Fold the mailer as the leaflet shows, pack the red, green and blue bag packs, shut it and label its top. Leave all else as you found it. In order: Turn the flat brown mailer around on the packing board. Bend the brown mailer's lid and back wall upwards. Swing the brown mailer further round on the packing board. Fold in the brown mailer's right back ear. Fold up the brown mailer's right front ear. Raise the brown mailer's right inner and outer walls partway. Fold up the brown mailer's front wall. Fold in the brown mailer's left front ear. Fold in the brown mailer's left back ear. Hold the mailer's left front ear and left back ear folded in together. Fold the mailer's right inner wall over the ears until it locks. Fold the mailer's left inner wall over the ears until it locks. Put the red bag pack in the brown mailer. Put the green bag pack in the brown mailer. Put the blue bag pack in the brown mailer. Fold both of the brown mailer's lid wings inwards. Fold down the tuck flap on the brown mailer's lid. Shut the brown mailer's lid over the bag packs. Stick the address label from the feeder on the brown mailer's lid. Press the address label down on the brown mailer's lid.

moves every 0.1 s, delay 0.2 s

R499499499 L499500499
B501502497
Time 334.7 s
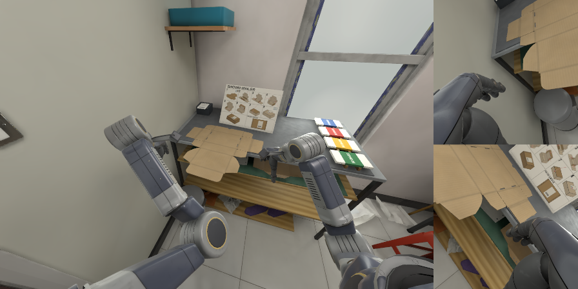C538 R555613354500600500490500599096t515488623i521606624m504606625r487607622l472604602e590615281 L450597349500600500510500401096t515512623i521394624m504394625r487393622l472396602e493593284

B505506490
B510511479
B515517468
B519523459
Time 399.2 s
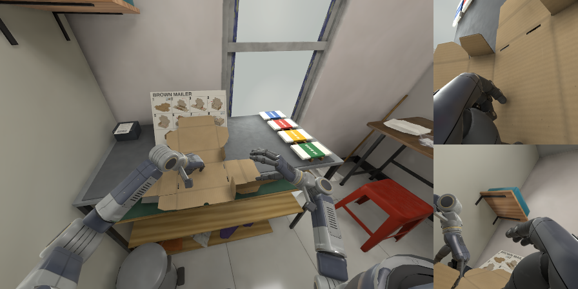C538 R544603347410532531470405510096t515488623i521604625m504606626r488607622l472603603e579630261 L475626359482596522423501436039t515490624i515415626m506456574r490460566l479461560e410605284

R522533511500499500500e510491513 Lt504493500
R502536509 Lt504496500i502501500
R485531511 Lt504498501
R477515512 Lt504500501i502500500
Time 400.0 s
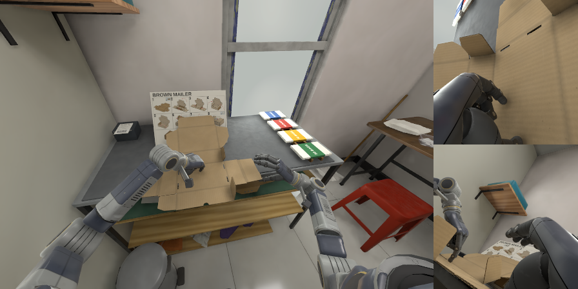C538 R545614357410531530471405510096t515487623i521604625m504606626r488607622l472603603e581626270 L475626359482596522423500436033t515484624i515416625m506456574r490460566l479461560e410605284

R481452496e502499500 Lt503507501
R473456495 Lt503509500i501498500
R466461493 Lt503510500
R460467492t501502501 Lt503511500i501497500
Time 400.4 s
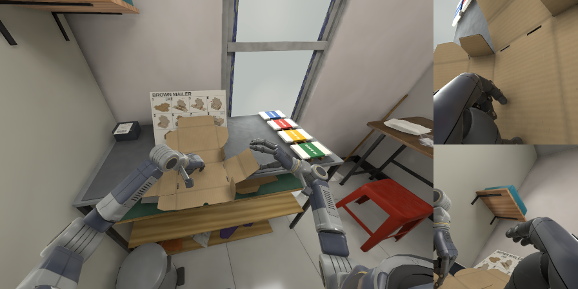C538 R537594356410532530470405510096t515486622i521604625m504606626r488607622l472603603e582625270 L475626359482596522423500436034t515485624i515416625m506456574r490460566l479461560e410605284

R455475492t501503501 Lt503511501
R451483491e491504501 Lt503512501i501496501
R449491490e490504500 Lt503513501i501495501
R454498491t501502501e488505499 Lt503514500
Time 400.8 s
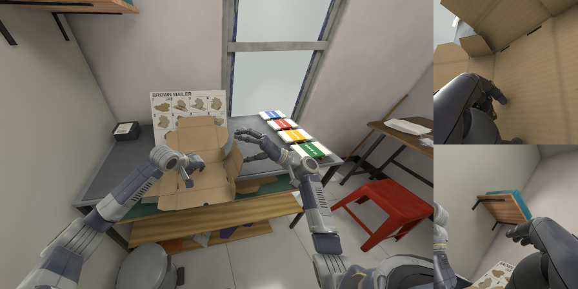C538 R518583353410531530470405510096t515487623i521604625m504606626r488607622l472603603e579627271 L475626359482596522423500436035t514486624i515416625m506456574r490460566l479461560e410605284

R464503493e489505499 Lt503513499
R478504496
R491503499
R498501500
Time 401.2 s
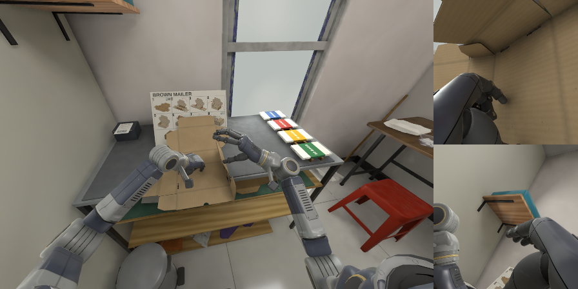C538 R503583350410531530470405510096t515488623i521604625m504606626r488607622l472603603e575628271 L476625359483596523423501436044t514495624i515415626m506456574r490460566l479461560e410605284

Lt503504500i500496499
Lt503502500
Lt503499500
R502500500 Lt504497501
R513498498t501500500 L497512500t504495501
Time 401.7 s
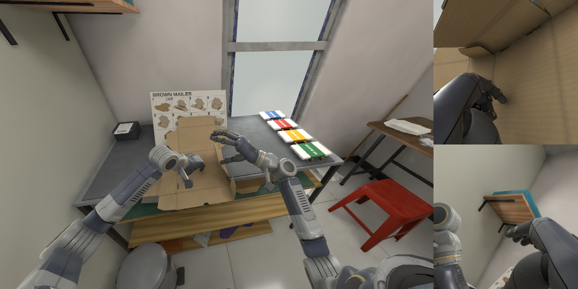C538 R503583350410531530470405510096t515489623i521604625m504606626r488607622l472603603e575629271 L475626359483596522423501436049t514499624i515414625m506456574r490460566l479461560e410605284

R526497493 L498514500t504494501
R531498480t500499500 Lt504493501i501498501
R530501467 Lt504492501
R522506458 Lt505490501
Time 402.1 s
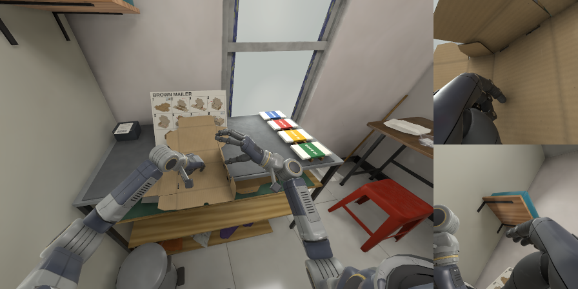C538 R511582348410531530471405510096t516489623i521604625m504606626r488607622l472603603e575630266 L475626359482596522423501436048t514498624i515414625m506456574r490460566l479461560e410605284

R513514454500499500500t500499500 Lt505489501
R501527461500498501500 Lt505488501
R491540471500497501500 Lt505487501
R487547480 Lt506487500i502500500
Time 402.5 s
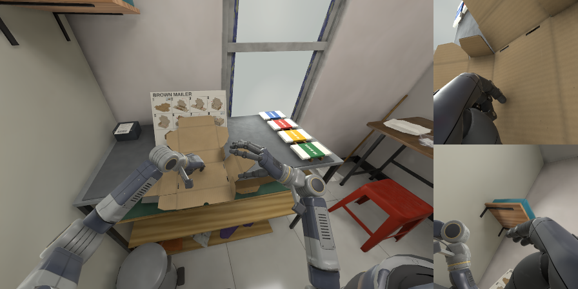C538 R519586329410530530471405509096t515488623i521604625m504606626r488607622l472603603e561636249 L475626359482596523423501436048t514497624i514413625m506456574r490460566l479461560e410605285

R487549487 Lt506486500
R489548496500500500500 Lt506485500
R491546503500501500500 Lt506484500i502502501
R491543509499503499500e489498496 Lt506484500
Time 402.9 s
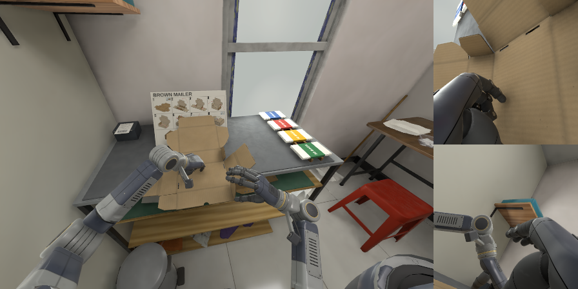C538 R514606321409529529472404508096t515488623i521604625m504606626r488607622l472603603e544636239 L475626359482596522423501436047t514496624i515412625m506456574r490460566l479461560e410605285

R491537515499506499500 Lt506483500i502503501
R490521526500510500500 Li501503501
R489503532500513499500 Lt505485500
R494485522499512498500 Li501504501
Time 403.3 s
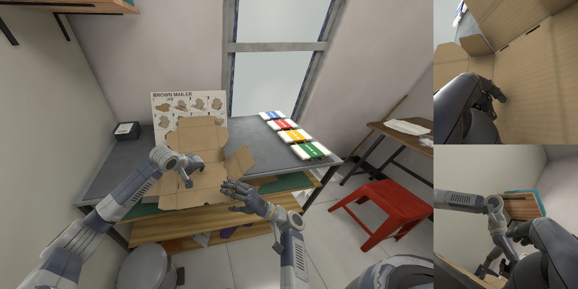C538 R509623328412529537474404511096t515488623i521604625m504606626r488607622l472603603e542636237 L475626359482596522423501436041t514491624i515413626m506456574r490460566l479461560e410605285

R498472508498508496500 Li501503500
R497471507495508492500 Lt505492500
R495475511492510489500t498503501 Lt505495500i502503500
R494479514491510488500 Lt505499500
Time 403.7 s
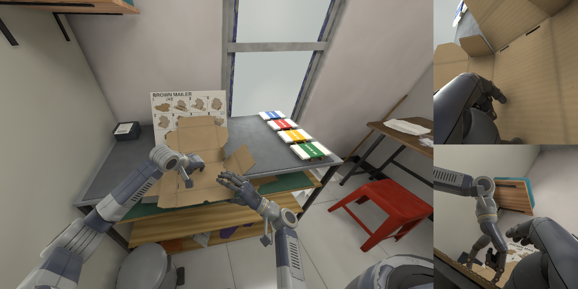C538 R507615334420537548469407519096t517484622i521604625m504606626r488607622l472603603e541635236 L475626359482596522423501436032t514483624i515414626m506456574r490460566l479461560e410605285

R494484515491510487500t497505502 Lt505502501
R495489515490510486500t497506502 Lt505504501
R495493515489509487500t497506502 Lt504505501
R494496516489509488500t497506502 Lt504507501
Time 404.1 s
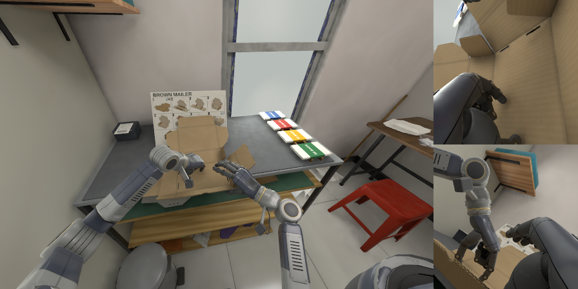C538 R506609340435555552457417535096t516485622i521604625m504606626r488607622l472603603e548636239 L475626359482596523423501436031t514481623i515414626m506456574r490460566l479461560e410605285

R494499515488509488500 Lt504509501
R495501512487508488500t498506502 Lt504510501
R496504510486507488500t499507502e534488546 Lt504511502
R496507508486506489500e527485546 Lt504512502
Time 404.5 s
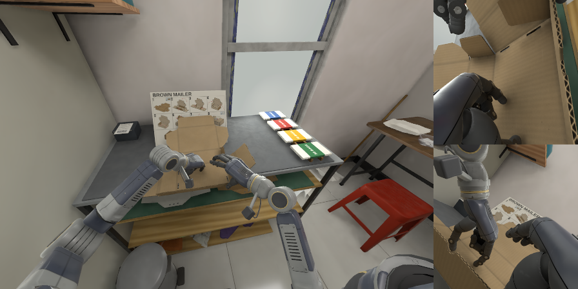C538 R504609346456577546448436557096t514487622i521604625m504606626r488607622l472603603e565635254 L475626359482596523423501436032t514483623i515416626m506456574r490460566l479461560e410605284

R497509507485506489500e518483544 Lt503513501i501501500
R497511506484505489500 Lt504515501i501500500
R497512506483505489500t500504501 Lt504516500
R497513506483505489500 Lt504517500i501499500
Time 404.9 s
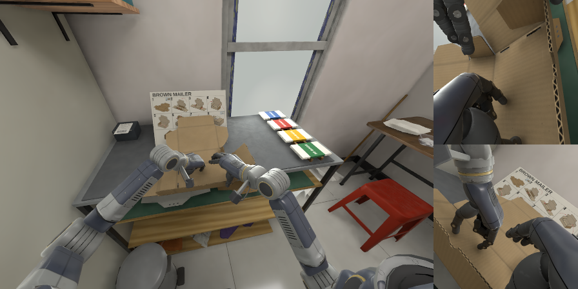C538 R504611348471590534445456571096t514489623i521604625m504606626r488607622l472603603e573628274 L476626359482596523423501436032t513484624i515417626m506456574r490460566l479461560e410605285

R497513506483504489500t500504501 Lt504519500i501498500
R497514505483504490500 Lt504518500
R497515505484505490500t500504502 Lt505517499i502497500
R497517505484504490500 Lt505516499
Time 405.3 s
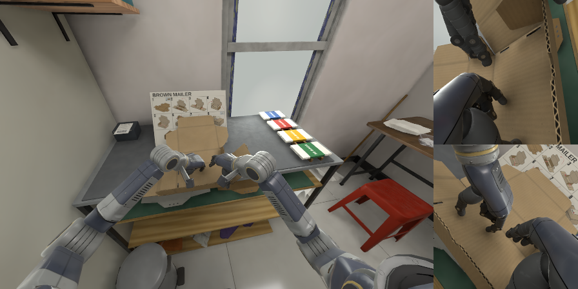C538 R503616349487598512446483582096t514488623i521604625m504606626r488607622l472603603e573619290 L476626359482596523423501436037t513489624i515417625m506456574r490460566l479461560e410605285

R498518505486503491500t501506502 Lt506511499
R499520503491502494500 Lt506508499
R500520501495501497500 Lt506505500i501498501
R501518500 Lt505502500
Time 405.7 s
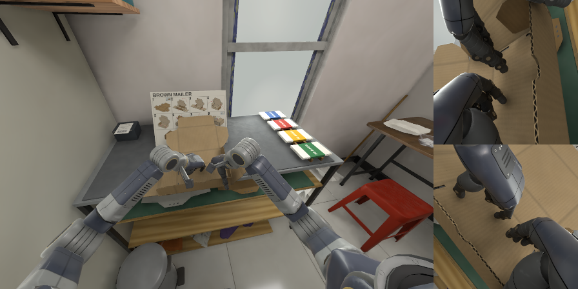C538 R503622350501600493450507586096t515488623i521604625m504606626r488607622l472603603e570613298 L476626359483596523423501436048t512499624i515415625m506456574r490460566l479461560e410605284

R501518500 Lt505499501
Rt499502500m500501500 Lt504497500
Rt499501500 Lt505494500
Rt499500500m500502501 Lt505493500
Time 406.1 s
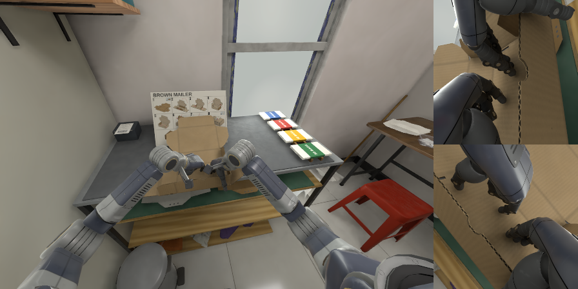C538 R503625351501600493450506587096t516491624i521604625m504605625r488607622l472603603e570615297 L475626359483596523423502436051t513501624i515413625m506456574r490460566l479461560e410606285

R502513500t499499500 Lt505492500
Rm501503501 Lt505491500i502502500
Rt499500499 Lt505490500
Lt505488501i502504501
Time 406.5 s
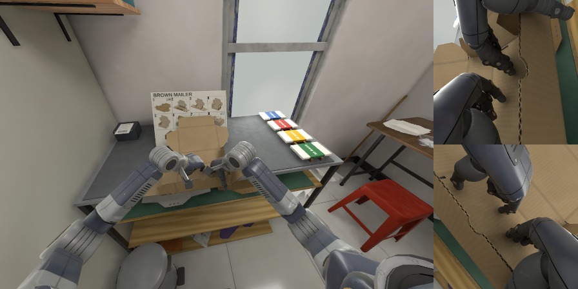C538 R503625351501600494451505587096t515489623i521604625m504605625r488607622l472603603e570615296 L475626359482596523423501436050t513499624i515411625m506456574r490460566l479461560e410606285

Rm501503501 L499508502t506487500i502505501
L499497502t506486500i502505501
Rm501504501 L499479502t505488500i502506500e497486509
Rt499502501m501506502 L500458501t501496500e496475516
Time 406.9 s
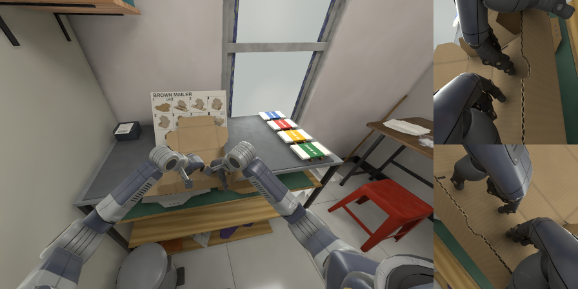C538 R503625351501600495451505587096t515489622i521604625m504604625r488607622l472603603e570615296 L475626359482596522423500436044t515493624i515412625m506456574r490460566l479461560e410605285

Rt499503501m500507501 L497450497498499498500t497505501i499499500
Rt499504501m500508501 L492455492495497494500t496507501
Rt499504501m500508500 L486468489492495491500
Rm500509500 L482483486490493488500i499499500
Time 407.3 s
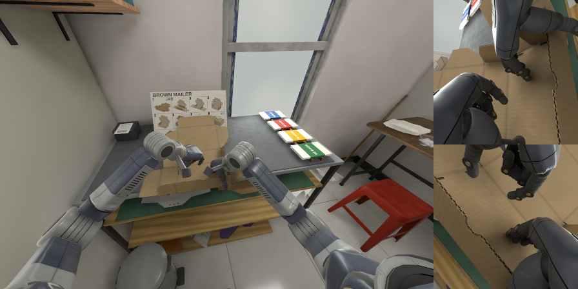C538 R503625351501600495451504587096t516490623i521604625m504603626r488607622l472603603e570615295 L474609358484597519424500435037t517488624i516416626m506456574r490460566l479461560e409595290

Rt499501500 L481494484489492487500
Rm500510500 L480500483489492487500
Rm500510499 L480502484489492487500
Rm500511499 L480503484488492487500
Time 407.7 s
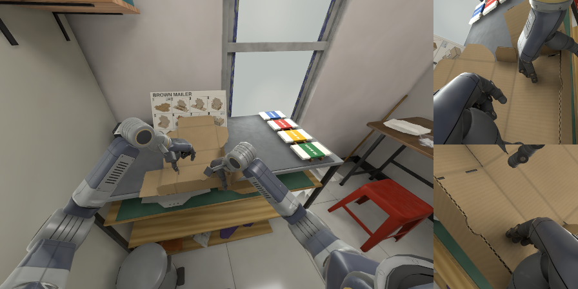C538 R503625351501600495451504587096t516492623i521604625m504604626r488607622l472603603e570615295 L467602351501600504432503427041t515492625i515415626m506456574r490460566l479461560e405599285

L480503484488492487500e491512481
Rm500512499 L480502484489492487500
L481508484489492488500
L483520487490493489500
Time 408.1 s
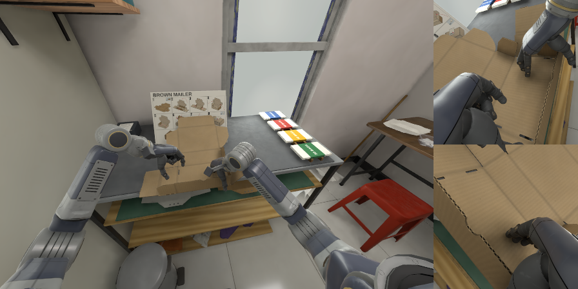C538 R503625350501600495451504587096t516492623i521604625m504604626r488607622l472603603e570615295 L459603343521597488442503419041t515492625i515415626m506456574r490460566l479461560e401604277

Rm500513498 L487529496493495492500
L492534510497498496500
Rm500513498 L497527523
Rm500509499 L502513532
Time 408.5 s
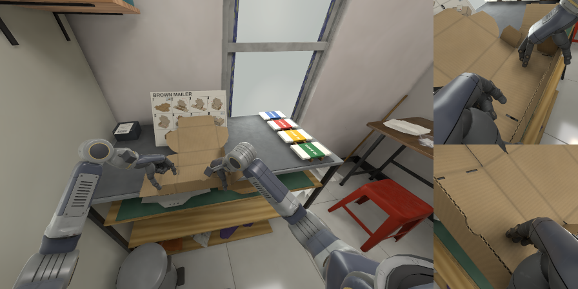C538 R503625351501600495451504587096t515492623i521604625m504607625r488607622l472603603e571615295 L453611339536591480450501413041t515492625i515415626m506456574r490460566l479461560e403613269

Rm500507499 L508502535
Rm500500501 L517500532
Ri500502499m501496502 L526500525e508488522
Rm501494503 L534500515t500497499
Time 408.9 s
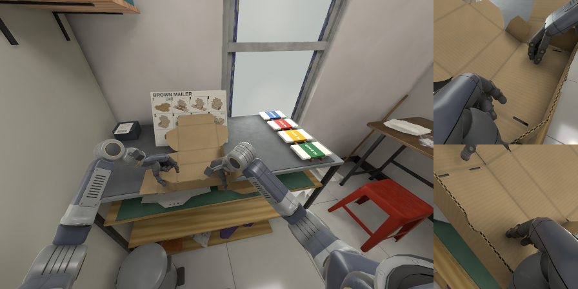C538 R503626351501600495451505587096t515492623i521604625m503618623r488607622l472603603e571615295 L455617352537591479449500414043t515494625i515415626m506456574r490460566l479461560e406608277

Rt500500499i500503499m501491503 L536500504
Rm501489503 L536500492
Rm501487504 L530500485t502497500
Rm501485503 L521500484
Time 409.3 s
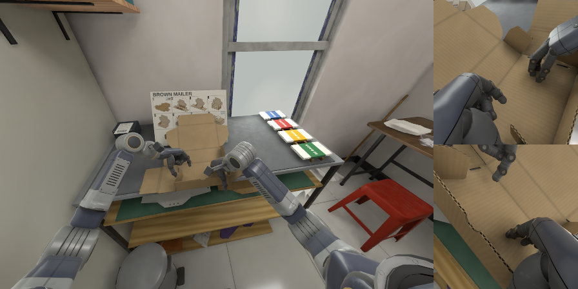C538 R503625350501600495451505587096t515492623i521605625m504617623r488607622l472603603e571615295 L469616356536591479449500414042t513492624i515415626m506456574r490460566l479461560e411607282

Rt500500501i500499500m501483504 L512500488
Rm501481504 L505500494
Rm501480504 Lt504502501
Rm500479504 Lt505503501
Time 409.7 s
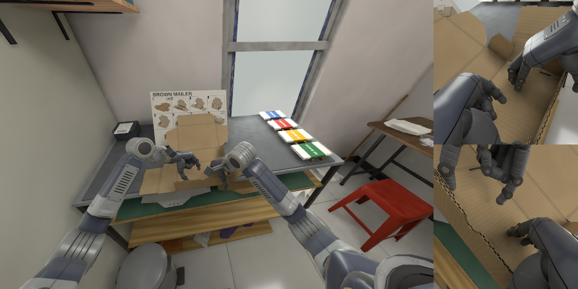C538 R503625351501600495450505587096t516490622i521606624m504616623r488607622l472603603e571615294 L477616351536591480450501414038t512488624i515415626m506456574r490460566l479461560e412610280

Rm500479503 Lt505504501
Rt500502500m500481503 Lt505504501
Rm500482503 Lt505505500
L496495503t505505500
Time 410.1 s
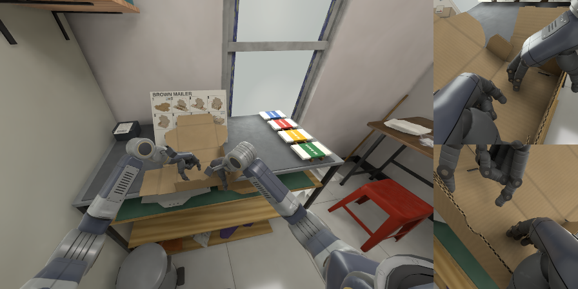C538 R503625351500600495450504587096t516491623i521606624m504607624r488607622l472603603e571615294 L477616351536591479450501414038t514489624i515415626m506456574r490460566l479461560e412610280

L490488510
Rm500488502 L481476515t502504500
Rm499489503 L474466516499499500500e489472515
L465470514497494500500t498500500
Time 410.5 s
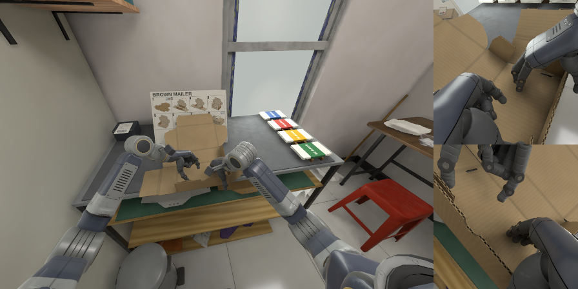C538 R503625351500600496450504587096t516492623i521606624m505603625r488607622l472603603e571615294 L474613353536591479449500414042t518493625i515415626m506456574r490460566l479461560e411605284

Rt499501500m499490503 L458485512495488501500t497498500
Rm500491502 L455498510494484501500
Rm500492502 L456504510493483500500
L456506510493482500500
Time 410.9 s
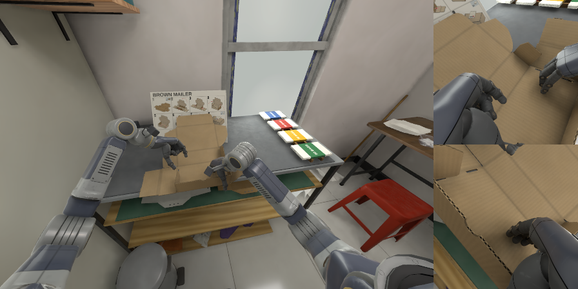C538 R503625351500600496450504587096t515492623i521606624m504603626r488607622l472603603e571615294 L458603360538590479460495408043t516493625i515415626m506456574r490460566l479461560e405598285

Rm500493502 L457507510493482501500e488493494
Rm500494502 L459512511493483501500e489493495
L462520513494484501500
Rm500495502 L474532514496489501500
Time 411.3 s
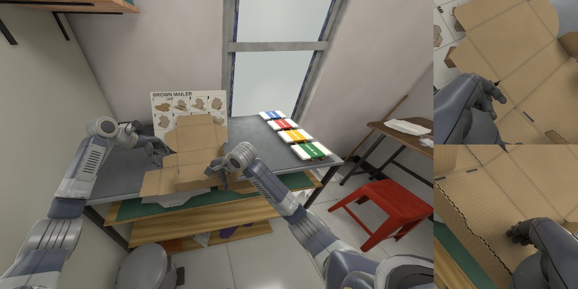C538 R503625351500600496450504587096t515492623i521606624m504603626r488607622l472603603e571615295 L437607365544588481489484402042t515493625i515415626m506456574r490460566l479461560e400596282

L490543515498495501500
Rt500500501m500496502 L510535512
Rm500497502 L525514507
Rt501501500 L527492496
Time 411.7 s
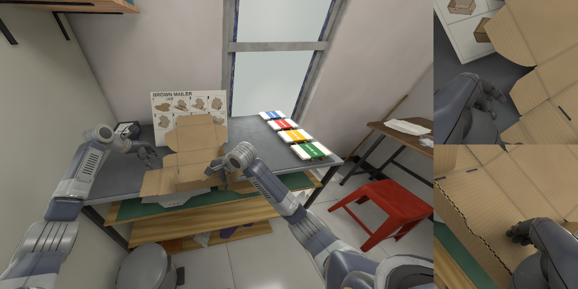C538 R503625351500600496450504587096t515492623i521606624m504603626r488607622l472603603e571615295 L430621370546587481500479402042t515493625i515415626m506456574r490460566l479461560e403600282

Rm500498502 L518478485
Rt501501500 L516473481e494498496
Rm500499501 L522475482
L529480489
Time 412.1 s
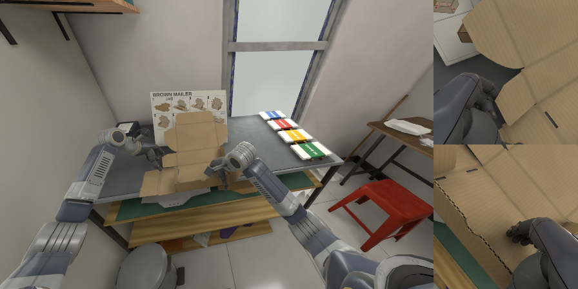C538 R503625351500600496450504587096t516492623i521606624m504604626r488607622l472603603e571615295 L439616367545587482500480402042t515493625i515414626m506456574r490460566l479461560e403600282

L535486498i501501500
Rm500500502 L536495507
L535504513i501502500
Rt499501500m500500502 L530513517
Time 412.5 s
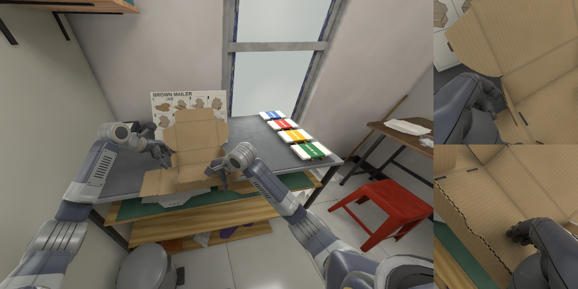C538 R503625351500600495450504587096t516491623i521606624m504604625r488607622l472603603e571615295 L452609364545587482500480402042t515493625i515414626m506456574r490460566l479461560e406599286

Rm500501501 L524520519
L517522517e511500508
L511519513i500499500
Rm500502501 L505512508
